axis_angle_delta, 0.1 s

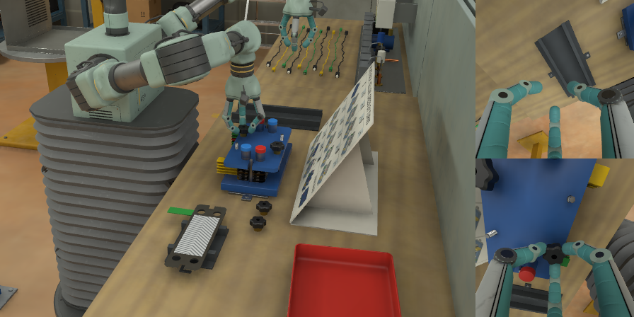R 407 -96 103, 3 4 -100, -97 26 -1, 27, tips 0 -22 146, 18 10 145, -19 11 146. L 492 265 237, 0 0 -100, 0 -100 0, 44, tips 0 30 147, 26 -15 146, -26 -15 146. Base. Camera 684 -1395 692, -19 87 -46, 97 22 1

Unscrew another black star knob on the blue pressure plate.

right position: 0.0 0.1 0.1; rotation: -0.03 -0.05 1.00 37.1; gripper: 1.3; thumb: 0.0 3.3 -1.9; index: -3.6 -2.1 -2.9; middle: 3.7 -2.2 -3.0
left position: 0.0 0.0 0.0; gripper: 4.4; thumb: 0.0 0.0 0.0; index: 0.0 0.0 0.0; middle: 0.0 -0.1 0.0
base: 0.0 0.0 0.0
